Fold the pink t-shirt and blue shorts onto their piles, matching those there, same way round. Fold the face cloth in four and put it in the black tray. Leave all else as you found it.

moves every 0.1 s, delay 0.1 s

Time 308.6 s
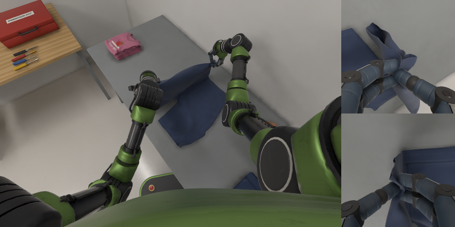C564 R563677422489598516558519421000t500494642i512506644m488506644e563633314 L481651360502590544480458588000t500503640i512493644m488493644e451652252

R505499491501500501500 L501515492501500500500
R506499488 L502520489
R509500485 L504523485502500500500
R510499483501499501500 L506523484
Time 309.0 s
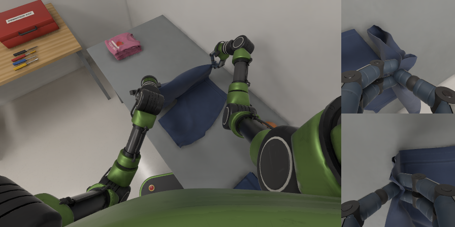C564 R565677419488598517557520421000t500494642i512506644m488506644e564635312 L481657357502590544480457588000t500503640i512493644m488493644e449653248

R512501482502499501500 L510522482502500500500
R513502481502500501500 L512521480
R514504481502500501500 L514518478501500501500
R515505480 L515517477501500502500
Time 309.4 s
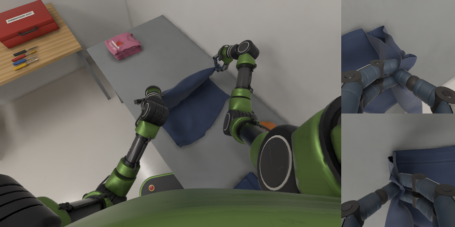C564 R569678414487597518558523421000t500494642i512506644m488506644e565638307 L485664351502589546480455587000t500503640i512493644m488493644e446654242

R515506481501500501500 L516517476
R514506482502500501500 L516517476500499502500
R513508483502500502500 L516518477500499502500
R512508484 L515518478500499503500
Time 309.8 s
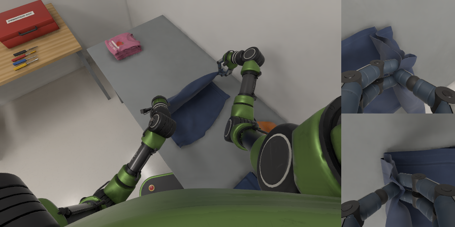C564 R575680408486597520557525422000t500494642i512506644m488506644e566641302 L490671344499588547481454587000t500503640i512493644m488493644e443654237

R512509484501500501500 L515519478
R511509485501500501500 L515519479499500503500
R510510486502500501500 L515519479498499503500
R509510486 L515520479498499503500
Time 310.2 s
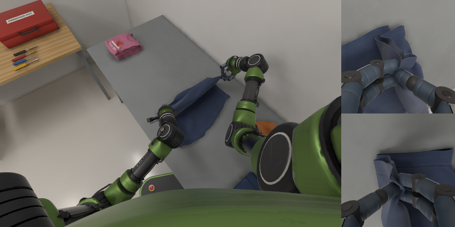C564 R579684403484596522557527422000t500494642i512506644m488506644e567643297 L496677337496589546482454587000t500503640i512493644m488493644e442654235

R509511487502500501500 L515520479498499503500
R509511488 L514520480
R508512488501500501500 L514521480498500503500
R508512489501500501500 L514521481498499503500
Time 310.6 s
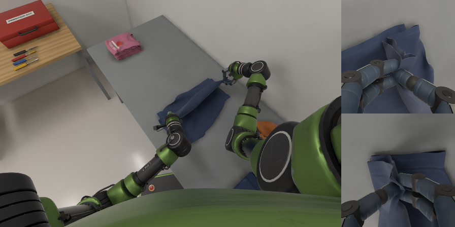C564 R582688399483596524557529423000t500494642i512506644m488506644e567645293 L501684330492589545482455587000t500503640i512493644m488493644e442654236

R508513489502500501500 L515522481497499503500
R507514490 L515522481497499503500
R506515490502500501500 L515522482497499503500
R506515491 L514522482497499504500
